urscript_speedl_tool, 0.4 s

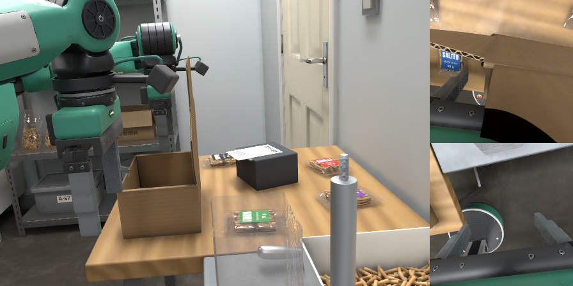R -148 190 463, 0 100 0, 2 0 -100, 110. L -124 223 899, 0 100 0, 2 0 -100, 110. Base. Camera 1146, -2 26 96, 100 7 0

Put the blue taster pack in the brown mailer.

speedl(in_tool([0.000, 0.000, 0.000, 0.00, 0.00, 0.00]), a=5) # right
rq_move(0) # right
speedl(in_tool([-0.009, -0.145, 0.025, -0.01, 0.24, 0.12]), a=5) # left
rq_move(21) # left
set_base([0.000, 0.000, 0.000])
